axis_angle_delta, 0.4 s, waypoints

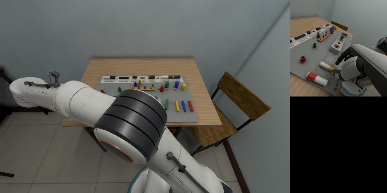R 297 501 878, 21 3 -98, 30 -95 3, 3, tips 30 47 178, 30 92 179, 8 51 103, -13 47 96, -28 48 88. Camera 14 178 1434, 61 16 -77, 26 -97 0

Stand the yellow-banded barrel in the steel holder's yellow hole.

position: 0.1 0.0 -0.9; rotation: -0.05 0.00 -1.00 1.5; gripper: 0.4; thumb: 0.0 -0.1 0.0; index: 0.0 0.0 -0.1; middle: 0.0 0.0 0.0; ring: 0.0 0.0 -0.1; little: 0.1 0.0 0.1
